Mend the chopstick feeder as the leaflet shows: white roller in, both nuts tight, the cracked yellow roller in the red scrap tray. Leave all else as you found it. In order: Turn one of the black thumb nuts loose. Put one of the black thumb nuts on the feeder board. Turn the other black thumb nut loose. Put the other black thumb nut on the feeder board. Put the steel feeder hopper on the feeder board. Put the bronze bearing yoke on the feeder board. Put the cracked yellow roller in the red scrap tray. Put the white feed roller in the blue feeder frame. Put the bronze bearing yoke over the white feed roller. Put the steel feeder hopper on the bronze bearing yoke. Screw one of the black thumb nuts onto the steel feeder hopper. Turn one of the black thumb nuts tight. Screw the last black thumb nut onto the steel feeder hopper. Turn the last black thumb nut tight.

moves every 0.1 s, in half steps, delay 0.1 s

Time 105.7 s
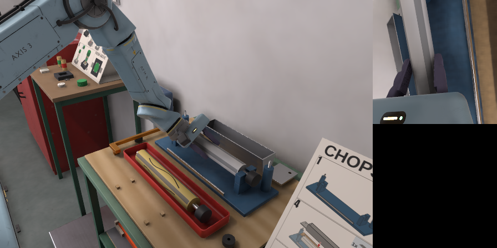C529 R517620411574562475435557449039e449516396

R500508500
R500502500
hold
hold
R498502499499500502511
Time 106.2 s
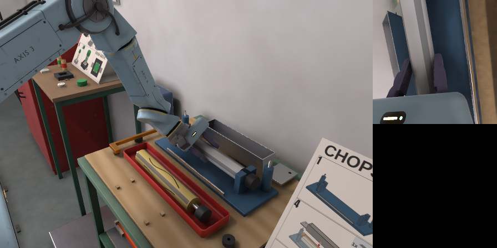C529 R516622411575562476436557449039e449518397

R495498497
R485484489
R474466490499494502500
R455460516490470506500
R438462550479444509500
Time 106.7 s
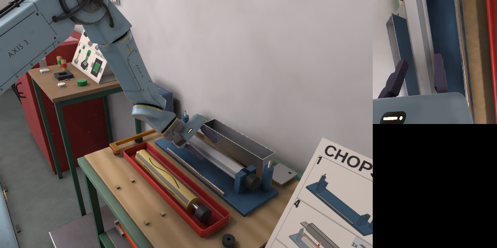C529 R512618410575563478437555445050e447514396

R430466571472432509500
R428472579468426507500
R426476583467422502500
R427478585467422498500
R429480586467420493500
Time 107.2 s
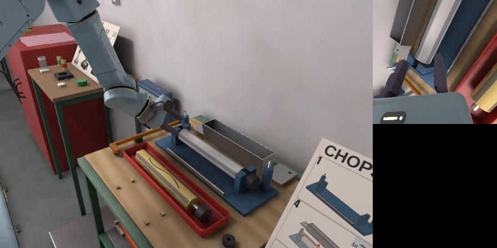C529 R493610430575566511487530405050e432503397

R430484585469422490500
R432488581474426485500
R438492573479432484500
R455502555484450487500
R473512535491468491500
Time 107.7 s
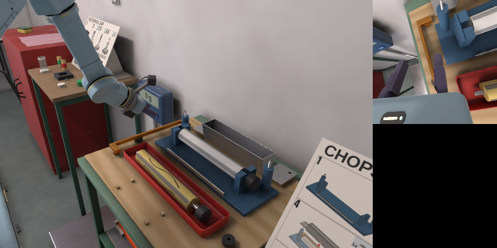C529 R475606451564564542553503415050e422500399

R488512518497484496500
hold
hold
hold
R500524500500500500470
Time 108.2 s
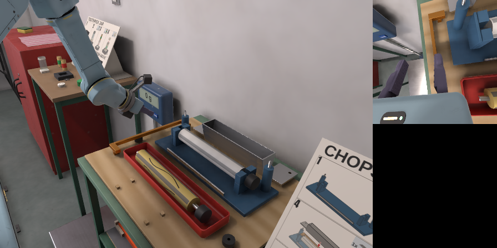C529 R472608455561564547562500421050e422501400

R500550500
R500568500499502497500
R499572502
R496560503500500500500
R497542505
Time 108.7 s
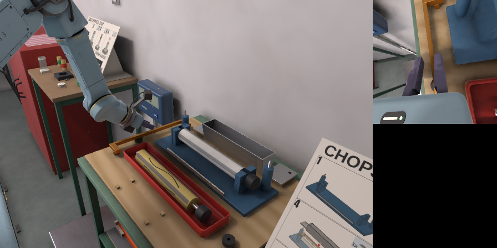C529 R472623455562563546561498421020e424512406

R498520503
hold
hold
hold
R500500500500500500480
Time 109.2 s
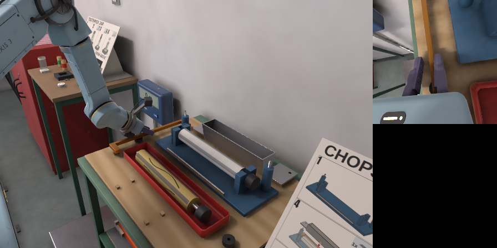C529 R472627455562564547561499421020e426517408

hold
hold
hold
hold
hold
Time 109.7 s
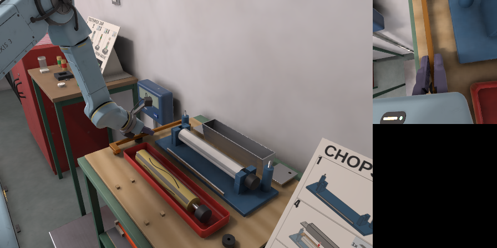C529 R472627456561564547561499421009e426517408

R501498498
R501482498
R501460498
R503434499500502500500
R505416496501506498500
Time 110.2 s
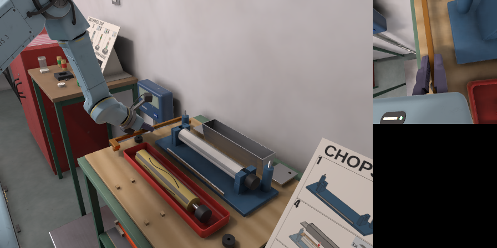C529 R472622455561564546561499421008e425513407

R518406487501516498500
R532404476500528500500
R544422470500536500500e445462488
R547444469501538498500e451484502
R547456469501540498500e482492499
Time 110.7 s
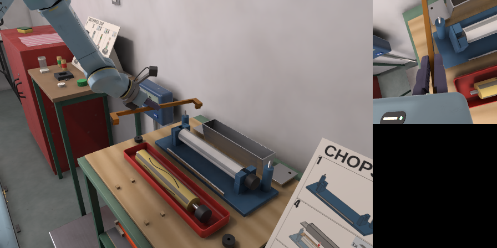C529 R480599450570564531541499409008e416498399

R555464462501546498500e522494489
R569474451501556498500e547504490
R576486446498562499500e554518498
R582496440498570499500
R585508433501578498500
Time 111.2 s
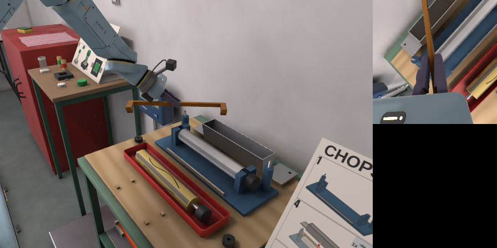C529 R498592437578563492491499400008e421499398

R586522431500578500500
R584532435500576500500
R573542443500568500500
R560550454498556499500
R537546470499534497500
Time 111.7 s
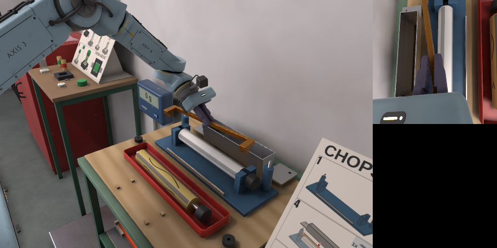C529 R519601420554563444429499430008e441519402

R518540487499516497500
R504520497
R500506500500500500500
hold
hold
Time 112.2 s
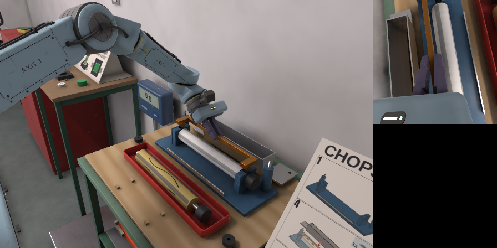C529 R523608417548562438421500439008e448531403

R499506502
R497514501
R498520499
R500518500
R500510500
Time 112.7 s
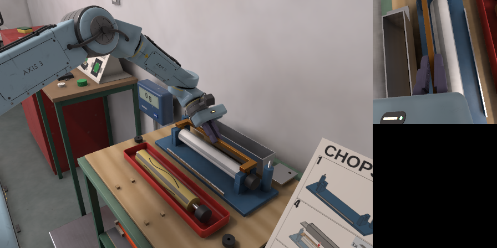C529 R523612417548562438421499439008e448532404

hold
hold
hold
R498500499499500502513
R497494498
R497474498502500501500
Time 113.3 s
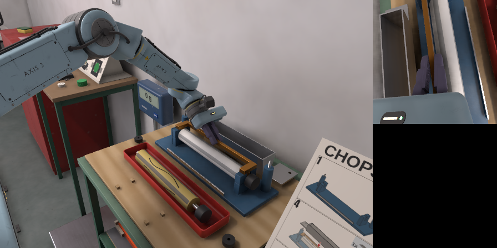C529 R523613417548562437421499439010e449534404

R500452500504500497500
R518434512512500491500
R534434526520500484500
R539466529521500482500
R533500523518500485500
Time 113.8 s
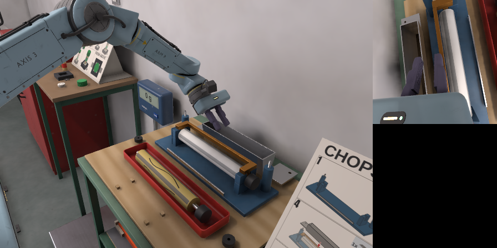C529 R526600420552564443421509439022e447525401

R520512513509500491500
hold
hold
hold
R503524502
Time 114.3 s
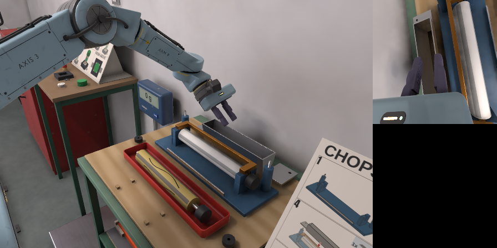C529 R531600423556564448422520440022e449527401

R508550507500498500500
R513570510
R513570510
R511558509
R511540509
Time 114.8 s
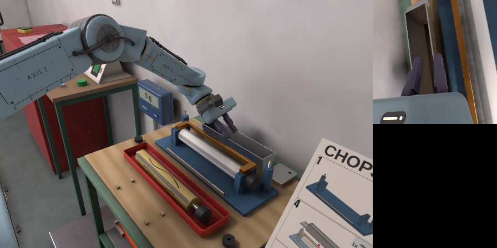C529 R533613425557564448423520440022e452538403

R506520506
hold
hold
hold
R500500500500500500478
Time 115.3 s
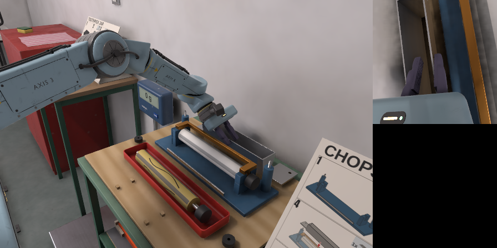C529 R534618426557564449423520439022e453544404

hold
hold
hold
hold
hold
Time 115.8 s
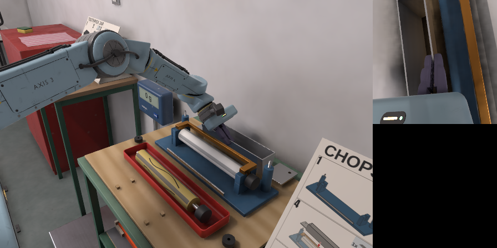C529 R534618426557564449423520439003e453544404

R500496500
R500476500
R500448500
R497418498
R491402495501500498500
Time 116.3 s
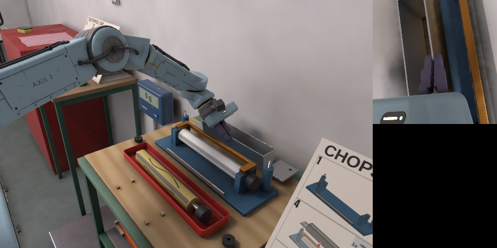C529 R534613426556564448423519439002e453541403

R482392488
R472396477
R452418464
R434444450e452398471
R427486446
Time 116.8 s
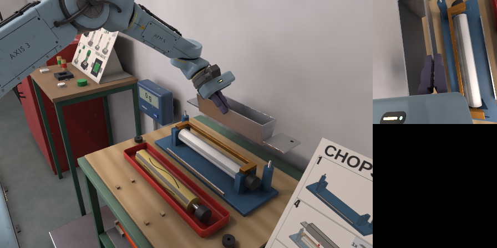C529 R528588421557565449423520439002e445516399

R433524451500502500500
R454544467
R478540483
R494524494
hold
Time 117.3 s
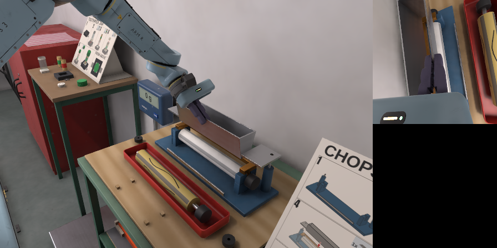C529 R514592410556565448423519440002e437506396

hold
R500498500501500498500
R500498500
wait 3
R499498502501500498500
R498500503
R499506502
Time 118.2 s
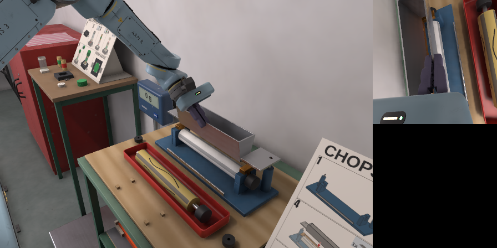C529 R514594410556565449423520440002e437506397

R500512500
R500516500
R499518502
R499518502
R500516500501500498500
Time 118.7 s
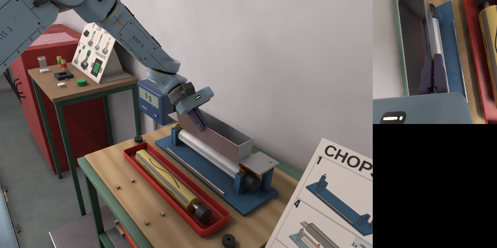C529 R514597410556564449423520440002e438509398

R498510499
hold
hold
hold
R498500499500500500529
R497496498
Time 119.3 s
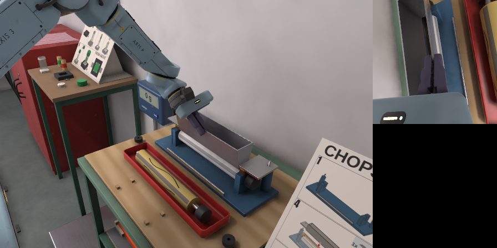C529 R513600410557564449423521440002e438510399

R491474495
R480454498503498504500
R450454520512492516500
R419468546521486528500
R400486563526482535500
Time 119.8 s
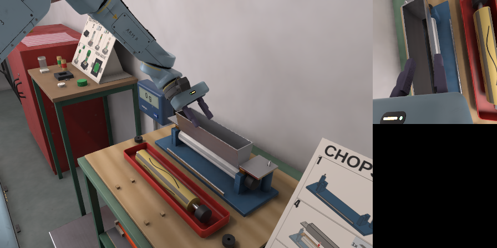C529 R508593412555569453423519439035e435502394

R396502570528478541500
R397516573527478542500
R395524572526480544500
R397534573526480544500
R404544570524480543500
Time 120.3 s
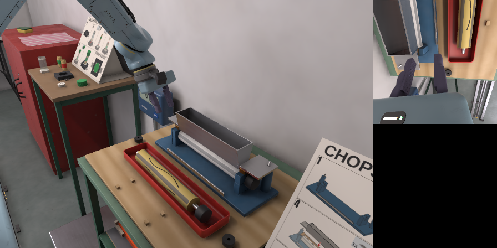C529 R480594430531593481431508428035e435492385

R413558561520482539500
R428566551515486534500
R455564532509492521500
R481554514506496510500
R493532505
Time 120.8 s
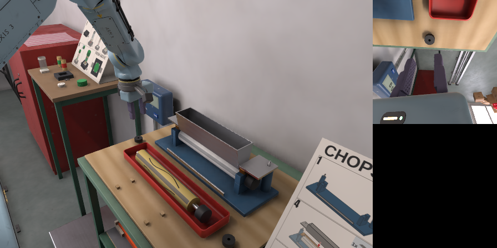C529 R460608444502600498440500420035e444500388

hold
hold
hold
R500524500
R499550502
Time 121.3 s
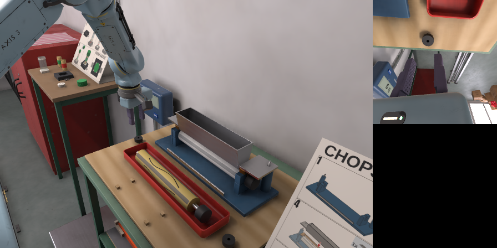C529 R459613445501600500441500419035e445503389

R499568502499500502500
R501572503
R502560501
R501544503
R502520501
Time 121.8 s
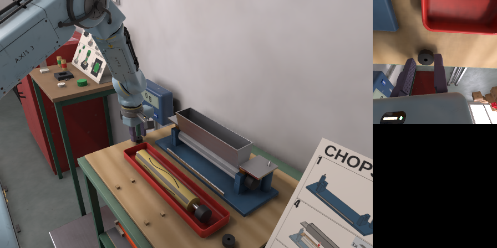C529 R459629445500600499441499419035e448514395

R502506501
hold
hold
R500500500500500500465
hold
hold
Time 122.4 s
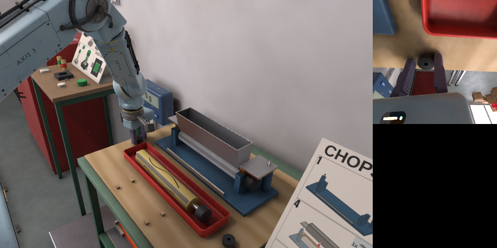C529 R459631446500600499441499419033e448516396

hold
hold
hold
R500496500
R500474500
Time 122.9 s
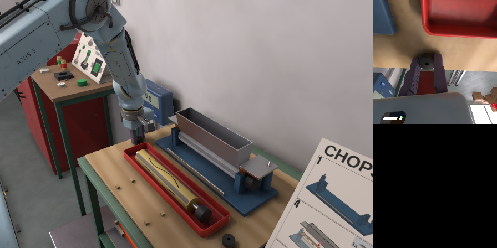C529 R459631446500600499441499419025e448516396

R504446500500498500500
R521418503500488500500
R540404506500476500500
R563408510500464500500
R582422514500452500500
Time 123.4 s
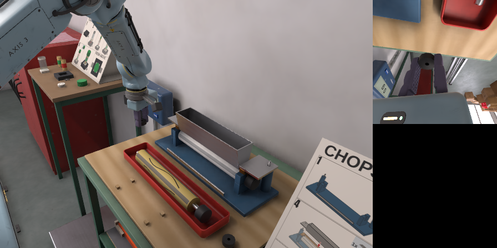C529 R465612447500600499452500412025e449507389

R598440518499444502500
R604454519499440502500
R605472517500438500500
R601488515501440498500
R576508512500456500500
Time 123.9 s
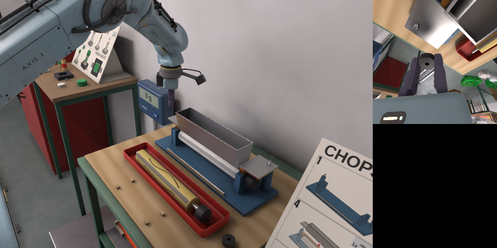C529 R492599451500600499503499400025e460513383

R545524509500474500500
R520522505500486500500
hold
R500500500501500498500
hold
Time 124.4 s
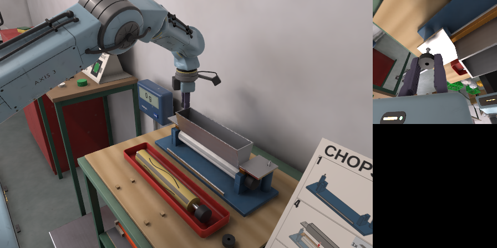C529 R501603453500600499522499402025e465523385

hold
R500508500
R499516502
R499520502
R499518502
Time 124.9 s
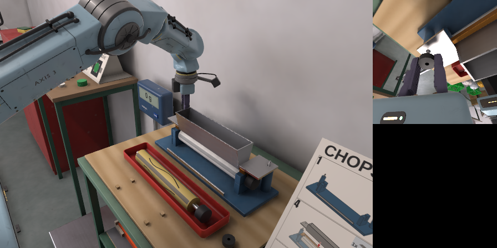C529 R501605453500600499521499402025e465524386

R500518500
R500516500500506500500
R496508500500542500500
R491502500500578500500
R490502501500596500500
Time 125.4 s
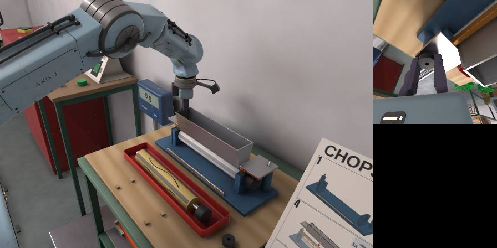C529 R500608453500600499500499400025e465525387

R489502503500602500500
R490502506500604500500
R492502507500604500500
R493502508500604500500
R494502510500606500500
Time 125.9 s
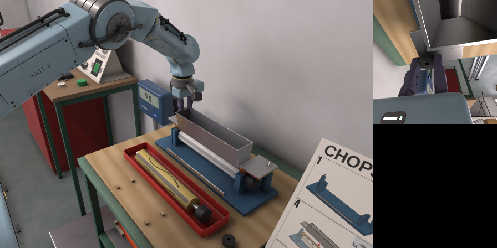C529 R498608454500600499418499443025e460523390

R496502511500608500500
R499502511500612500500
R500502512500614500500
R503502511500614500500
R506502510500616500500
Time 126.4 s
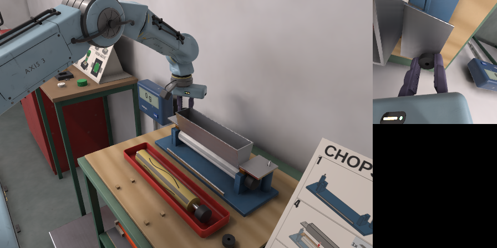C529 R498608457500600499409501542025e454524396

R508502507500614500500
R509502505500614500500
R510502503500612500500
R511502501499614502500
R510502499499616502500
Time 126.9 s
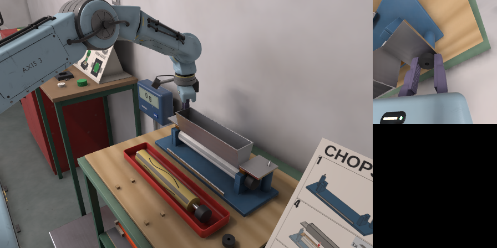C529 R500608459501600499493501600025e450528401

R509502496500616500500
R508502493500614500500
R507502492500614500500
R505502491500614500500
R503502490502614501500
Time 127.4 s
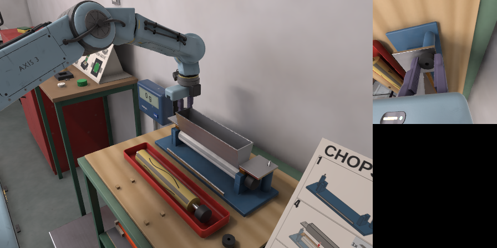C529 R503608457501600498585500553025e447531404

R500502488502614501500
R497502489500614500500
R494502490500614500500
R493502492502600501500
R496502495500556500500
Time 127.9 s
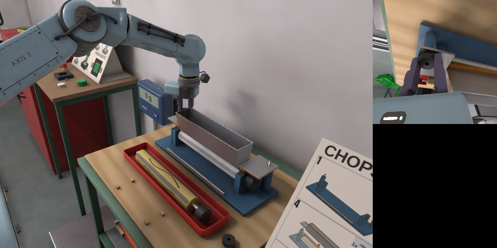C529 R503608454501600498588499452025e442531407

R498502499500518500500
hold
hold
R503502499500500500510
R505502498500492500500
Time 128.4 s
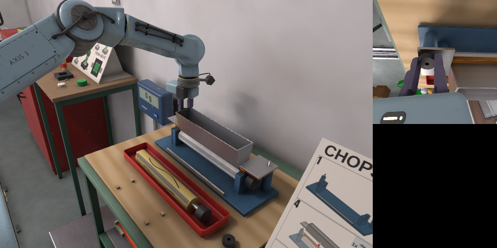C529 R503608454501600498579498439025e440531408

R507500504500452500500
R509498509500408500500
R507498513500390500500
R503500515500386500500
R497500517500386500500
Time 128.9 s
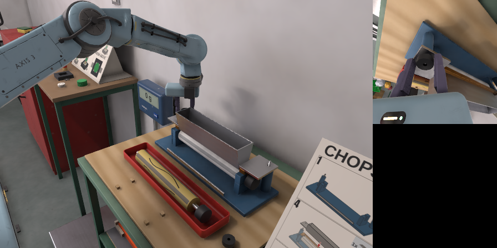C529 R504608456501600498600499501035e444532406

R494500515500386500500
R490500513500386500500
R489500512500388500500
R488500509500388500500
R485500506500388500500
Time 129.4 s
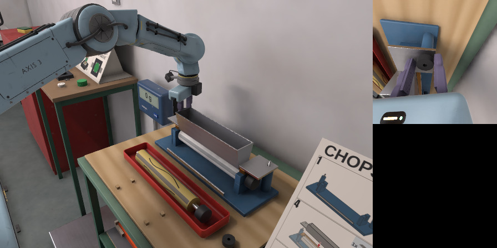C529 R502609460501600499547501588035e448532403

R484500500500386500500
R482500499500386500500
R484500496498388499500
R486498492498388499500
R488500489500388500500
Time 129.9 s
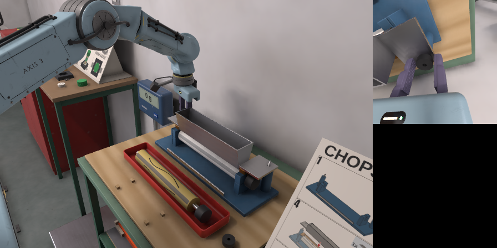C529 R498608459501600499444502583035e450527400

R492500486500388500500
R493500484500386500500
R495500484500386500500
R500500484500388500500
R503500486500392500500
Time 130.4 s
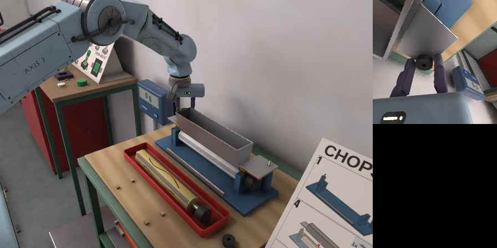C529 R496608455500600499400500491035e455522394

R508500486500394500500
R510500487500396500500
R510500490500396500500
R511502492500396500500
R514500496500398500500
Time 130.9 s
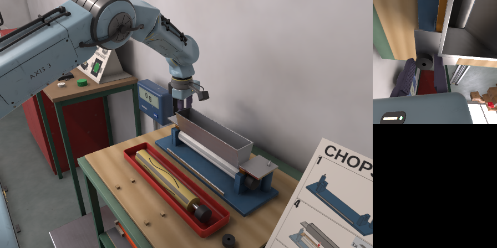C529 R498608452500600499453499412035e461522389

R513500501500400500500e531524481
R513500505500414500500e535532478
R510500503500452500500e524524486
R502500501500486500500
hold
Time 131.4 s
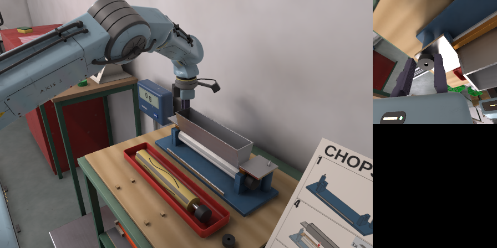C529 R501609453501600499521499402035e468527384

R500500500500500500500
hold
hold
R499500502500504500465
R496500503500514500500
R495500502500546500500e484488512
